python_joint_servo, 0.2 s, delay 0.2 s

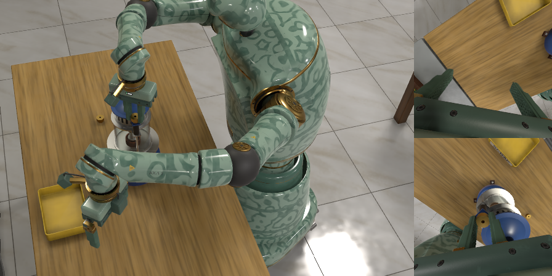R joints 124 -13 -77 63 -128 134 153, 486 120 294, -1 -1 -100, 83 -55 0, 23. L joints 142 47 -120 63 155 -122 12, 607 420 288, -1 -1 -100, -66 -75 2, 110. Torso joints 169. Base. Camera 636 1118 1361, -22 -62 -75, -96 28 5
right.servo_j([2.171, -0.222, -1.341, 1.106, -2.241, 2.347, 2.672])
right.gripper.move(0.023)
left.servo_j([2.481, 0.815, -2.094, 1.095, 2.700, -2.123, 0.212])
left.gripper.move(0.110)
torso.move(0.169)
base.move(0.000, 0.000, 0.000)

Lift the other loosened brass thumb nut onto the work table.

right.servo_j([2.219, -0.213, -1.410, 1.109, -2.110, 2.257, 1.943])
right.gripper.move(0.000)
left.servo_j([2.480, 0.816, -2.094, 1.095, 2.700, -2.122, 0.211])
